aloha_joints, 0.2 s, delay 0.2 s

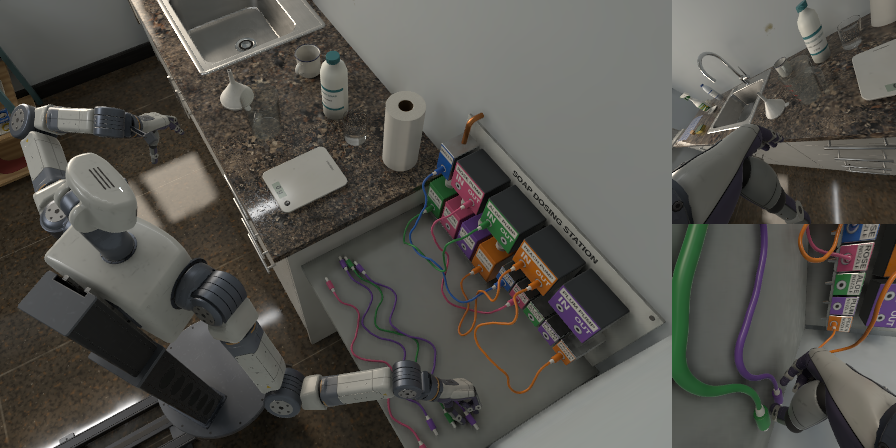R joints -16 28 70 93 12 -55 -46, 168 -839 16, -36 -67 -65, 87 -48 1, 16, tips 15 25 124, 15 68 125, 7 43 74, -10 40 66, -21 39 60. L joints 93 60 -60 140 80 -103 75, 402 198 272, 0 0 -100, -100 0 0, 96, tips 15 12 123, 21 -106 124, 4 -106 125, -13 -107 122, -28 -104 102. Torso joints 631. Base. Camera -152 -688 1375, 42 26 -87, 47 -88 -4
[1.627, 1.042, -1.041, 2.441, 1.389, -1.791, 1.302, 1.00, 0.015, 0.012, 0.123, 0.021, -0.106, 0.124, 0.004, -0.106, 0.125, -0.013, -0.107, 0.122, -0.028, -0.104, 0.102, -0.282, 0.490, 1.214, 1.631, 0.201, -0.962, -0.799, 0.16, 0.015, 0.025, 0.124, 0.015, 0.068, 0.125, 0.007, 0.043, 0.074, -0.010, 0.040, 0.066, -0.021, 0.039, 0.060, 0.631, 0.000, 0.000, 0.000]

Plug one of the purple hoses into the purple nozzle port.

[1.627, 1.043, -1.041, 2.441, 1.389, -1.791, 1.302, 1.00, 0.015, 0.012, 0.123, 0.021, -0.106, 0.124, 0.004, -0.106, 0.125, -0.013, -0.107, 0.122, -0.028, -0.104, 0.102, -0.284, 0.483, 1.213, 1.627, 0.200, -0.950, -0.800, 0.12, 0.015, 0.030, 0.124, 0.015, 0.064, 0.125, 0.007, 0.044, 0.074, -0.010, 0.040, 0.066, -0.021, 0.039, 0.060, 0.631, 0.000, 0.000, 0.000]
